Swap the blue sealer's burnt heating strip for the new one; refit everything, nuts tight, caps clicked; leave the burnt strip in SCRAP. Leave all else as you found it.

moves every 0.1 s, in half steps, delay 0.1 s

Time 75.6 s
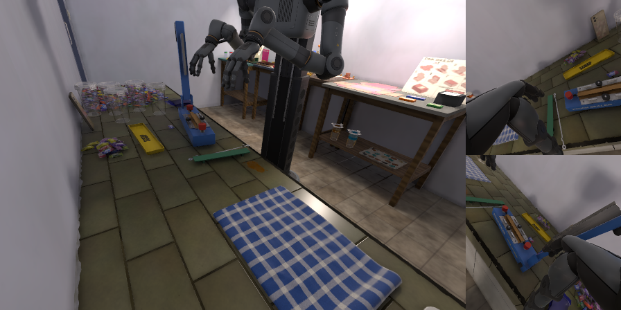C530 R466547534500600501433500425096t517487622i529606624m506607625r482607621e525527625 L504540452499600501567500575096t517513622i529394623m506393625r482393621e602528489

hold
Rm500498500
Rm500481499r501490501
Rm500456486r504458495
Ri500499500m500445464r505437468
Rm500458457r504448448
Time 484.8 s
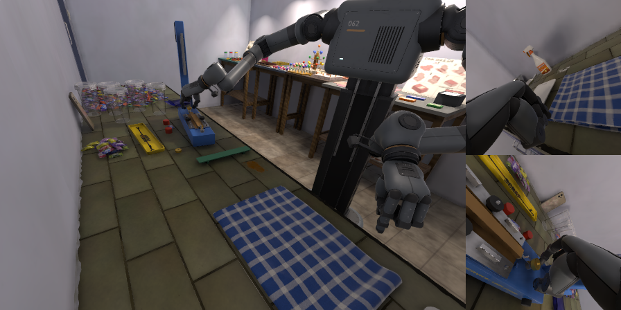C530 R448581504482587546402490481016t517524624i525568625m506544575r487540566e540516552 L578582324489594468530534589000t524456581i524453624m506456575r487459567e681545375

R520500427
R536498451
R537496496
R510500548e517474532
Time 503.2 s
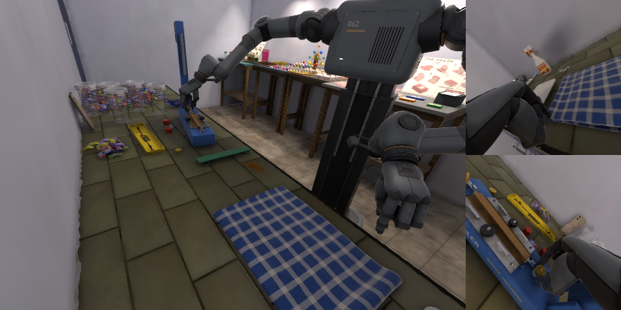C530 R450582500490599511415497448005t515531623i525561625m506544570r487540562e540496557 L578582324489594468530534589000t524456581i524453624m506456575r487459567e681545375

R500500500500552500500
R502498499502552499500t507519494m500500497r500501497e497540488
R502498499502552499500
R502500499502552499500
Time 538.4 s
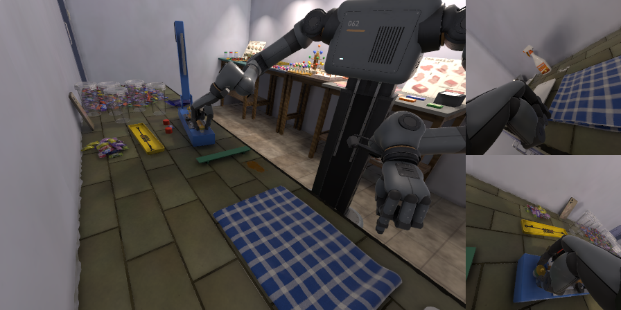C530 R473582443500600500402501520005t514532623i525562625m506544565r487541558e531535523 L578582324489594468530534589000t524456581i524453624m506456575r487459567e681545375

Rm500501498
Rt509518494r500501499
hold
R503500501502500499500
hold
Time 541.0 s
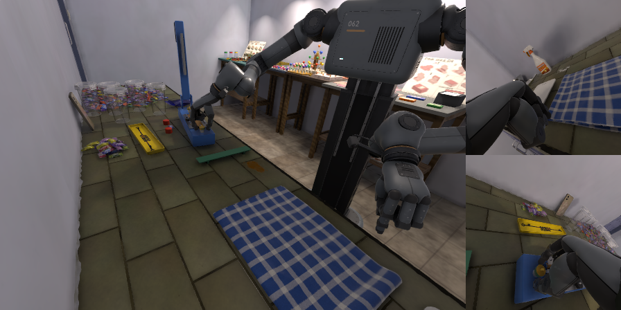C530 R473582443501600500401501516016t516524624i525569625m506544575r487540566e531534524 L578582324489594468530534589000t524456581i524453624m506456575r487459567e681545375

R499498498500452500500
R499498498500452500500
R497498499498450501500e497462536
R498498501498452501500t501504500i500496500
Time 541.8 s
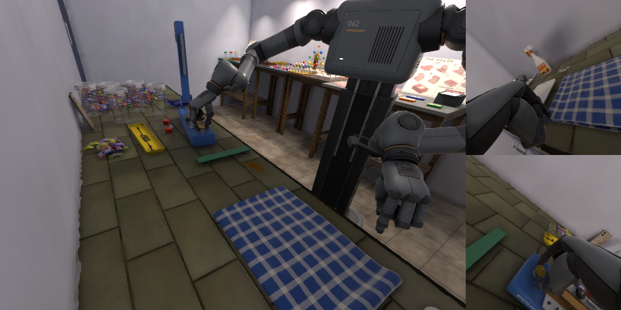C530 R472582443500600500413500452010t517528624i525564626m506544575r487540566e530522537 L578582324489594468530534589000t524456581i524453624m506456575r487459567e681545375

Rt501511497i499489496m500500498r500500498
Rt502518494i498483493m500500497r500500497
Rt502520493i498481492
R499498503500504500500t503521494m500500497r500500497
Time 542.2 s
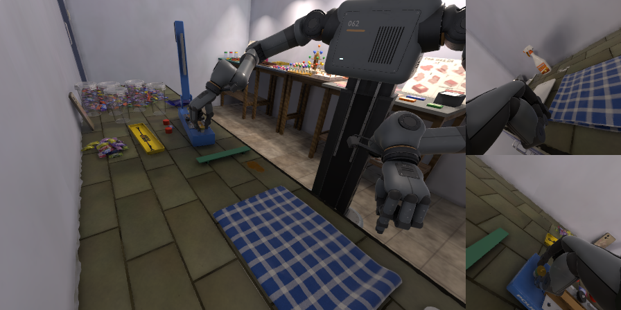C530 R472582443500600500413500451007t515530623i525561625m506544572r487540564e530522537 L578582324489594468530534589000t524456581i524453624m506456575r487459567e681545375

R499498503500520500500t504520494m500500497r500500497
R501498502500540500500m500500497
R501498502500550500500m500500497r500500497
R499498503500552500500
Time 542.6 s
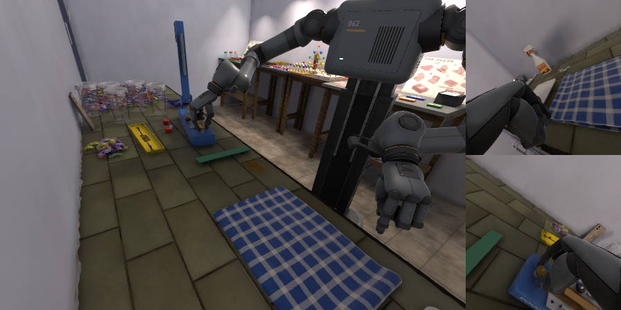C530 R472582442500600500405500469006t514530623i525561625m506544569r487540561e530525535 L578582323489594468530534589000t524456581i524453624m506456575r487459567e681545375

R501498502502552499500t506513496i499487495m500500497r500501497
R503498501502552499500t506510498i499490497m500500497e496528458
R504500499500552500500t506508498i499492497m500500497r500501498
R504498499500548500500t506509498i499491497m500500497r500501499
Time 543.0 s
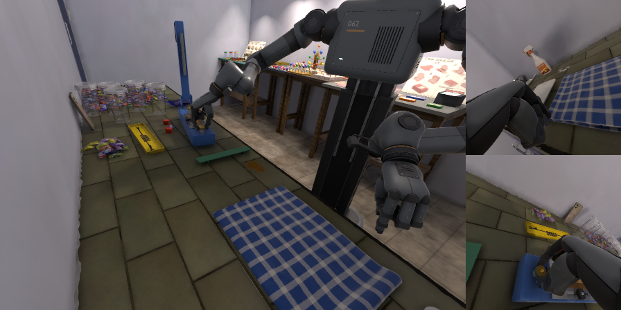C530 R472582443500600499401500512006t513530623i525561625m506544565r487541558e531534525 L578582324489594468531534589000t524456581i524453624m506456575r487459567e681545375

R504498499502530499500t507511497i499489496m500501498r500501499
Rt507513496i499487495r500501499
Rt508515496i499485495
Rt508517495i499483494
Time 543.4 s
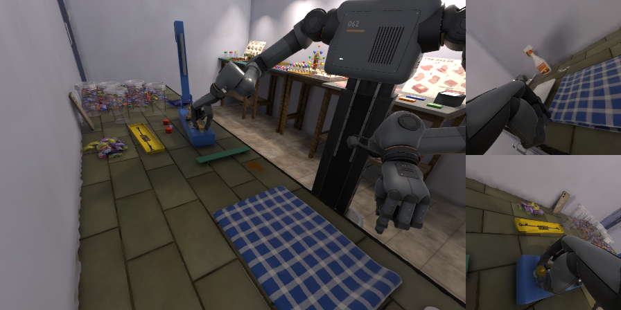C530 R473582443500600500403501525006t513531623i525562625m506545563r486543556e531536521 L578582324489594468531534589000t524456581i524453624m506456575r487459567e681545375

Rt508519494i498481492
hold
Rt507514496i499485495
R503500501500502500500t503505499i500495499
Rt500499500i500501500
Ri500501500
R500500500t501498500i500501500
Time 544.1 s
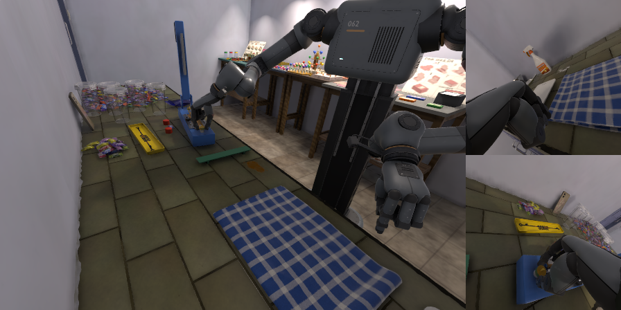C530 R473582443500600500403500525008t513530623i525563625m506545563r486543556e531536521 L578582324489594468530534589000t524456581i524453624m506456575r487459567e681545375

Rt501497500i500502500
Rt501494500i500505500m500500502r500499502
Rt502494500i500506499m500499506r500499505
Rt502496501i500504500m500500506r500497506
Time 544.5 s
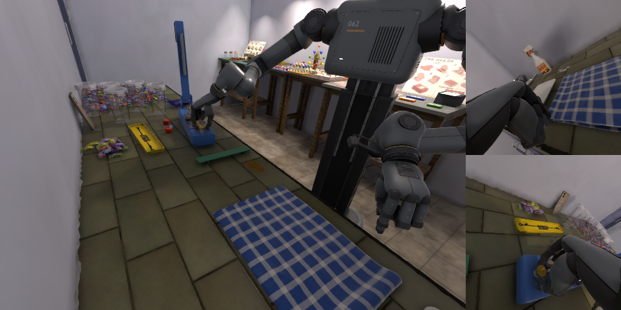C530 R473582443500600500403500525015t514525623i525568625m506545566r487542558e531536521 L578582324489594468530534589000t524456581i524453624m506456575r487459567e681545375

Rt502499501i500501500m500500506r500498506
Rt502500500m500500505r500499505
Rm500499505r500500504
Rt501500500
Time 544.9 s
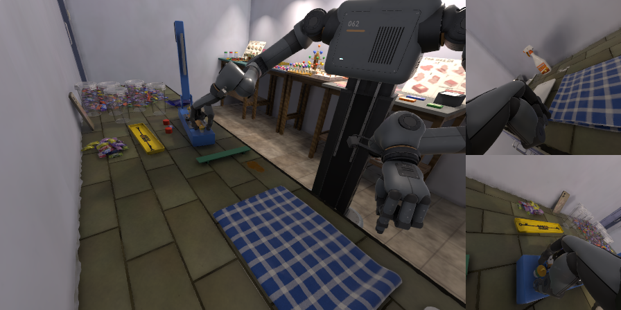C530 R473582443500600500403500525017t516524623i526569625m506544573r487540565e531536521 L578582324489594468530534589000t524456581i524453624m506456575r487459567e681545375

hold
hold
R500484500
R499468503500496500500
R498462512500486500500
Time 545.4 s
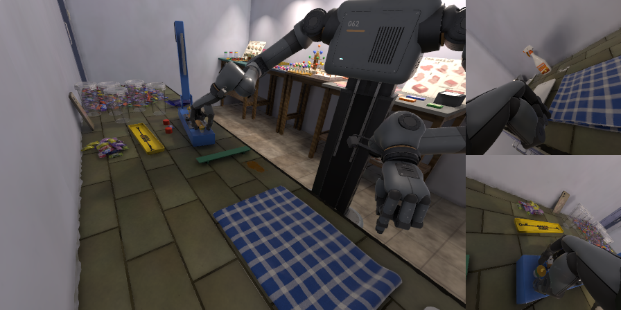C530 R473581443500600500403500525017t517523624i526569625m506544574r487540566e531536521 L578582324489594468530534589000t524456581i524453624m506456575r487459567e681545375

R498468522500470500500e498466550
R495482536498450501500e506450579
R491496549498434501500
R491504553498424501500
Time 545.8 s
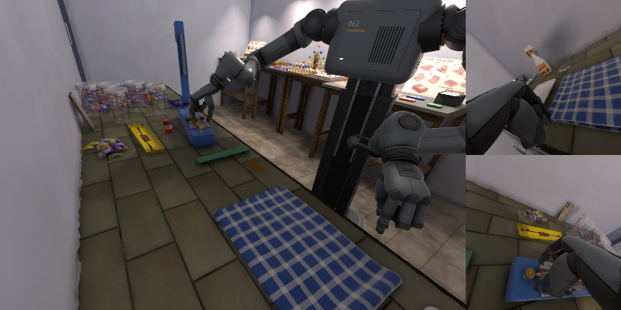C530 R472574447500600500400500504017t517523624i526569625m506544574r487540566e530529531 L578582323489594468530534589000t524456581i524453624m506456575r487459567e681545375

R491504553498422501500
R491504553498422501500
R491504553498424501500
R491504549498432501500
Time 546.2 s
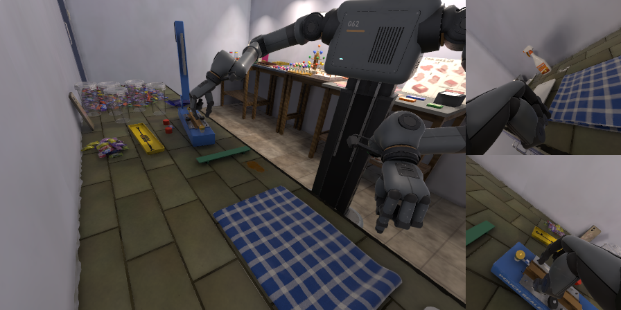C530 R470575458500600500414500449017t517523624i526569625m506544574r487540566e535513549 L578582324489594468531534589000t524456581i524453624m506456575r487459567e681545375

R493504542500440500500
R492504540500444500500
R491504538500448500500
R493504535498450501500e503516503
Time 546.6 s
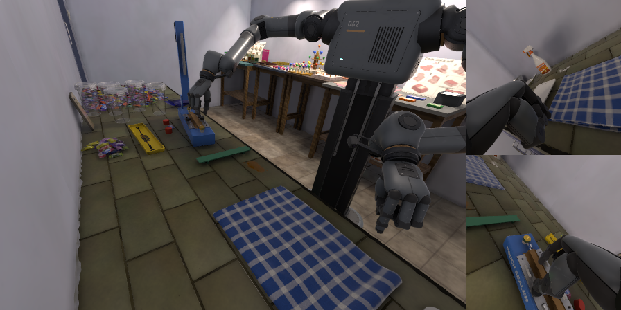C530 R468576469500600500451500413017t517523624i526569625m506544574r487540566e533491551 L578582324489594468530534589000t524456581i524453624m506456575r487459567e681545375

R497510525498458501500e509554507
R500520517500474500500
R500518506500488500500
hold
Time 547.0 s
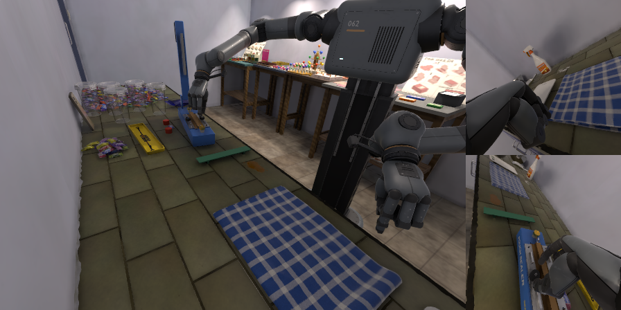C530 R467579474500600499474499404017t517523624i526569625m506544574r487540566e534500552 L578582324489594468530534589000t524456581i524453624m506456575r487459567e681545375

hold
hold
hold
hold
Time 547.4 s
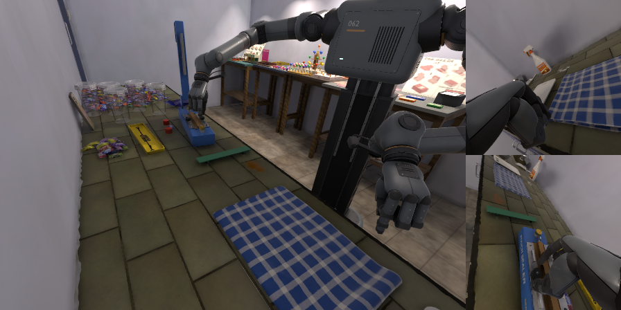C530 R468580473500600499474499403017t517523624i526569625m506544574r487540566e534500552 L578582324489594468530534589000t524456581i524453624m506456575r487459567e681545375

hold
R500506500500498500500
R500514500
R501518502
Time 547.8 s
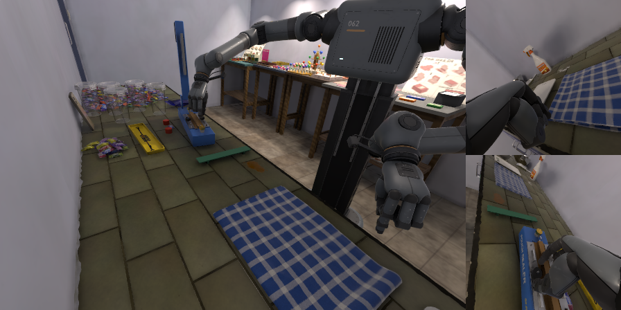C530 R468581473500600499475499403017t517523624i526569625m506544574r487540566e534501552 L578582324489594468530534589000t524456581i524453624m506456575r487459567e681545375

R500514500502498499500t500503500i500497500
R500508500t500509500i499492500
R500506500500500500500t500502500i500497500
R501508502t501510498i499491498m500500499r500500499
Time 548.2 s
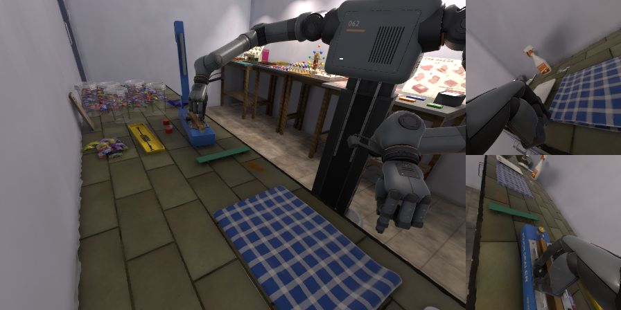C530 R468582474500600500476500403012t516526624i525565625m506544574r487540566e534503551 L578582324489594468530534589000t524456581i524453624m506456575r487459567e681545375

Rt502518495i499485495m500500497r500500497
Rt502522494i498481493
R500506500500504500500t502519494m500500497r500500497
R499508503500522500500m500500497r500500497
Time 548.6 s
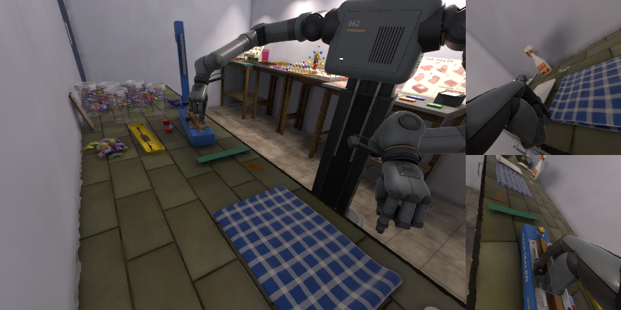C530 R468583474500600500475500403006t517530623i525562624m506544572r487540564e534503551 L578582324489594468530534589000t524456581i524453624m506456575r487459567e681545375

R500508504500540500500m500500497r500500497
R500508504500550500500m500500497r500500497
R500508504499552498500
R501508504499552498500t506517495m500500497r500501497
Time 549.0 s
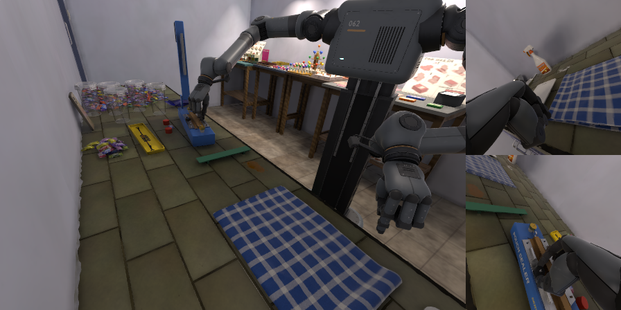C530 R468583474500600500445500417005t513532622i525561624m506544568r487540560e535495553 L579582323489594468530534589000t524456581i524453624m506456575r487459567e681545375

R501506504500548500500
R500506504501532502500
R498506505500514500500t510517495m500501498r500501499
hold
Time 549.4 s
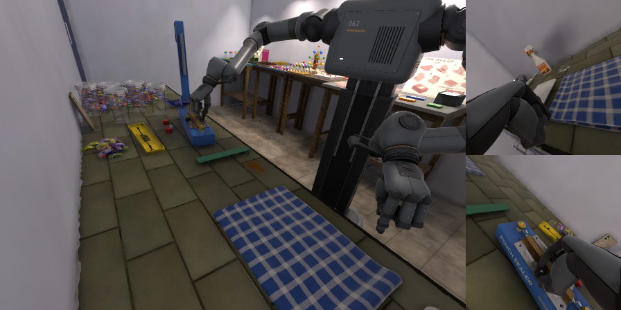C530 R468583473500600499428499431004t510532622i525560624m506544566r487541557e538501555 L579582324489594468530534589000t524456581i524453624m506456575r487459567e681545375

hold
Rt512517495m500500499r500501499
hold
Rt510513497i499488496
Rt503505499i500496499
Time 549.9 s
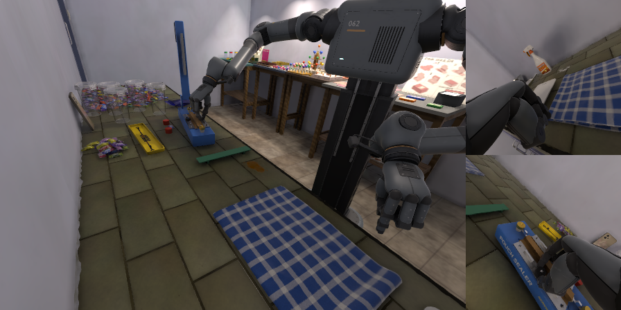C530 R468583473500600499428499431005t511532622i525561624m506545564r486543556e538502556 L578582324489594468530534589000t524456581i524453624m506456575r487459567e681545375

Rt499500500i500501500m500500501r500499501
Rt499499500i500501500
R498506505t500498500i500502500
Rt501497500i500502500
Rt501496500i500504500
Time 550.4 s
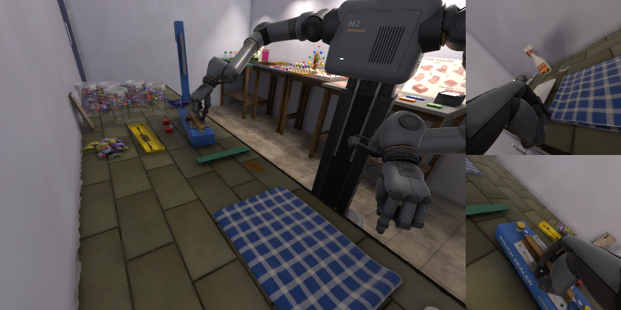C530 R468583473500600499427499431008t510529622i525562624m506545564r487542557e539502556 L578582324489594468530534589000t524456581i524453624m506456575r487459567e681545375

Ri501505501
hold
R497504503i500505501
hold
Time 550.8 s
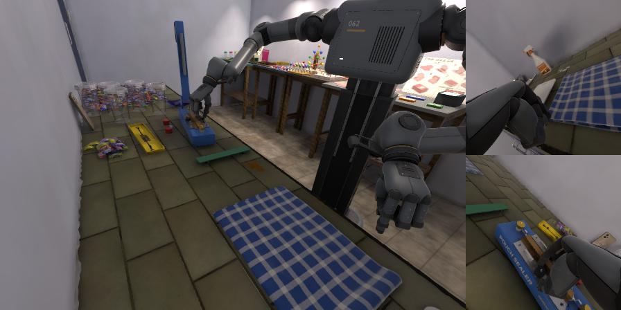C530 R468583474500600499427500432012t510527622i525566624m506545565r487542557e539502556 L578582324489594468530534589000t524456581i524453624m506456575r487459567e681545375

hold
hold
R498486501
R496468501501502502500
R487456505501508502500
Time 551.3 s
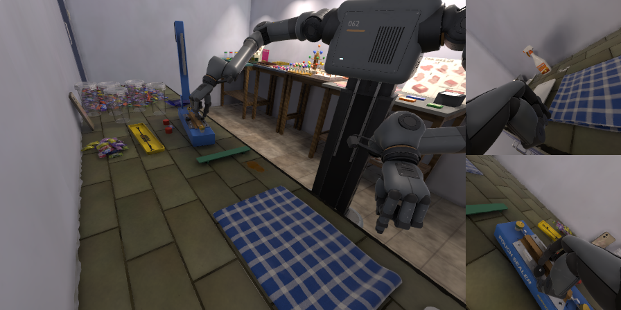C530 R468580474500600499427500432014t510526622i525568624m506545565r487542557e539500556 L578582324489594468531534589000t524456581i524453624m506456575r487459567e681545375

R474456510503516501500t503496500i500503500m500499504r500499504
R447476519504528500500t505492501i501506501m500499507r500499505
R422502527507542501500t505492501m500499507r500499506
R401520533508552503500m500500506r500500506
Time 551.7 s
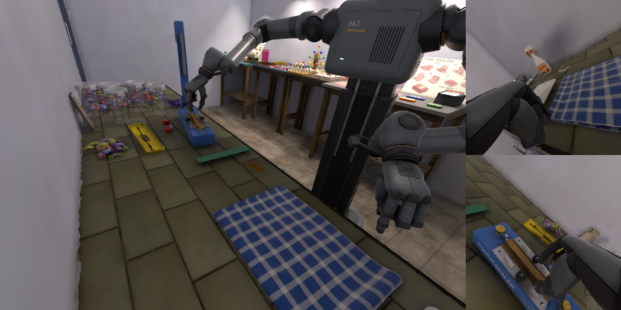C530 R457575478499600503414501448022t515520623i526573625m506543571r487540562e537501554 L578582324489594468530534589000t524456581i524453624m506456575r487459567e681545375

R390526537509560505500
R388528538509562505500t501499500
R394530536509558505500i500501500m500500501r500500501
R410534529508550503500
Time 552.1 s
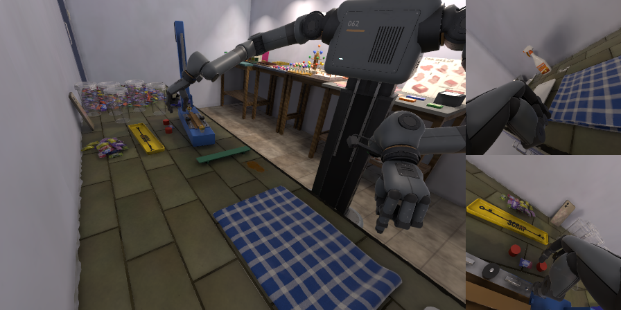C530 R434581487499600508401500490025t516518623i526574625m506543574r487541566e529516540 L578582324489594468530534589000t524456581i524453624m506456575r487459567e681545375

R433538522506538504500
R460538514504522505500
R485534506503510503500
R496520501
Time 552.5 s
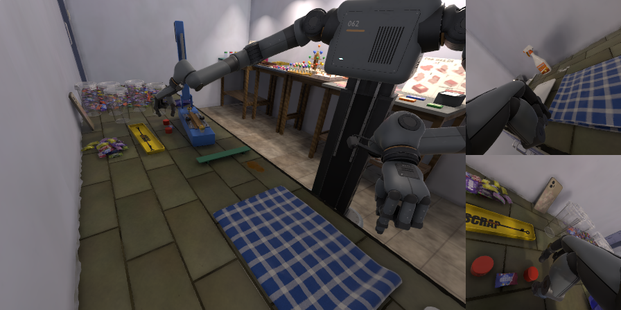C530 R424587490500599511400499508025t516518623i526575625m506543574r487540566e526523530 L578582324489594468530534589000t524456581i524453624m506456575r487459567e681545375

hold
hold
R502502499
hold
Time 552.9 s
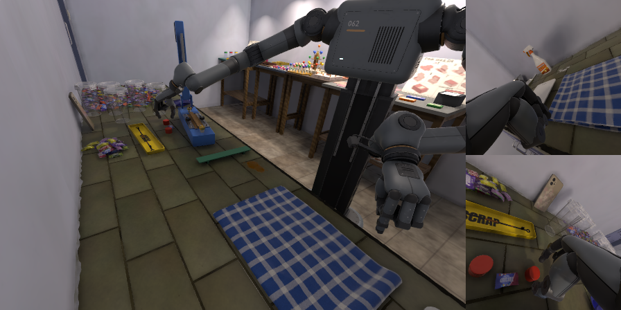C530 R424589490499599512400498509025t516518623i526575625m506543574r487540566e526524528 L578582324489594468530534589000t524456581i524453624m506456575r487459567e681545375

hold
hold
R500510500
R498520501
R497528499
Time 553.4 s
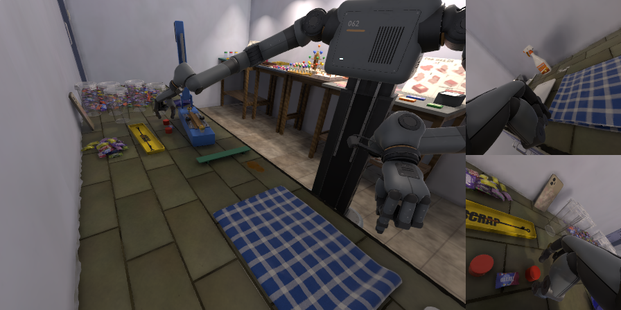C530 R424591490499599512400498509025t516518623i526575625m506543574r487540566e526525527 L578582324489594468530534589000t524456581i524453624m506456575r487459567e681545375

R498528501
R498526501
R498520501t501503500i500496499
R500514500500502500500t500505500i499494500
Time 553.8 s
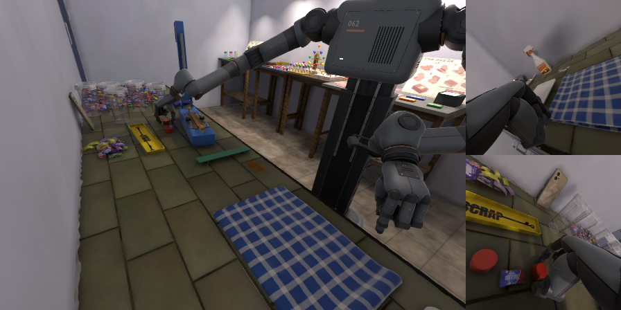C530 R423596490499599512400498509024t516518623i526574625m506543574r487540566e526527524 L578582324489594468530534589000t524456581i524453624m506456575r487459567e681545375

R503514501
hold
Rt500504500i499494499
Ri499493499
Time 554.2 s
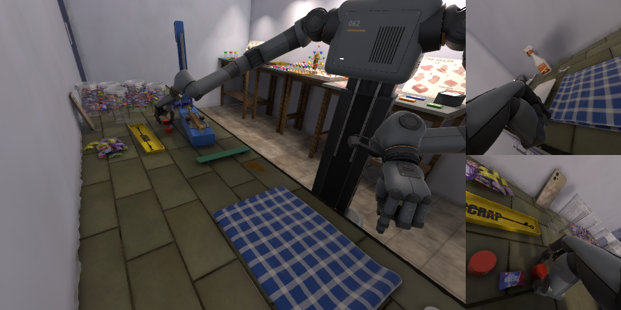C530 R423596490498599512401497510019t516522623i526571625m506543574r487540566e526527524 L578582324489594468530534589000t524456581i524453624m506456575r487459567e681545375

Rt500504500
Rt501504500i500495500
Rt501506499i499494499
R503504501t502521494i498480493m500500498r500500498
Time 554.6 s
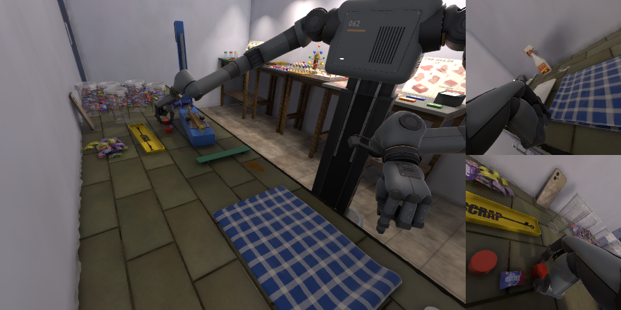C530 R423596490498599512401497510015t516524624i525567625m506543574r487540566e526527524 L579582324489594468530534589000t524456581i524453624m506456575r487459567e681545375

R503494501t504533487i497468485m500500497r500500497
R501484502t505536485i497465482m500500497
R500476500t508536485i497464481m500500497r500500497
R502482499m500500497r500500497
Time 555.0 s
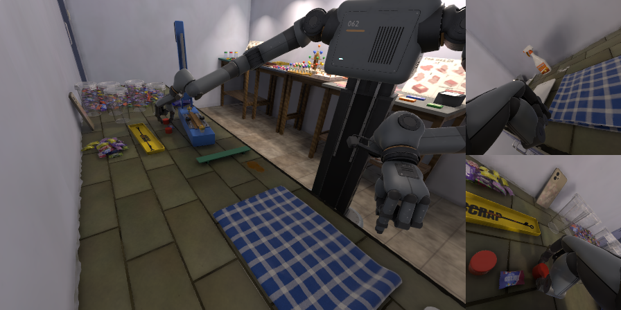C530 R423595490499599512400498510009t512528622i525564624m506543572r487540564e526527525 L578582324489594468530534589000t524456581i524453624m506456575r487459567e681545375

Rt513535485m500500497
Rm500500497r500500497
hold
Rt514536484m500500497r500501497
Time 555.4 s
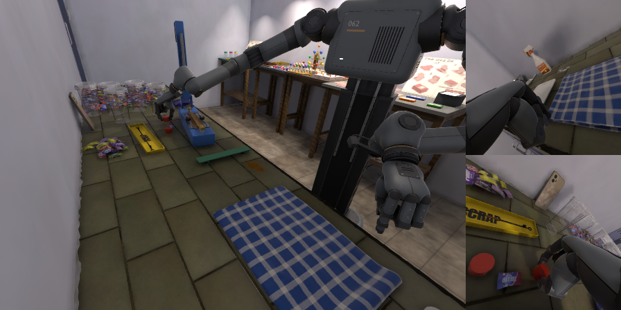C530 R423592490499599512400498510009t510528622i525563624m506544568r487541560e526526526 L578582324489594468530534589000t524456581i524453624m506456575r487459567e681545375

hold
hold
R501486502m500501498r500501499
R506472504500498500500
